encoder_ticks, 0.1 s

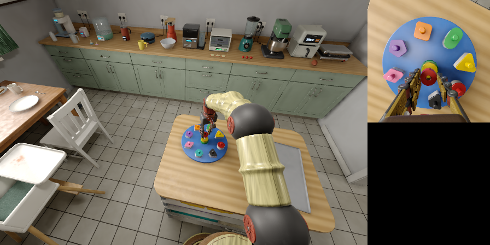R joints -24 36 22 69 0 51 -10, 677 287 116, 1 1 -100, 56 -83 0, 38. Torso joints 307. Base. Camera 54 222 915, 62 22 -75, 33 -94 0
1777,2463,2300,2836,2051,2632,1931,38,307,0,0,2048

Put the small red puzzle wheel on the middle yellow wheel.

1780,2461,2301,2837,2051,2630,1929,30,307,0,0,2048
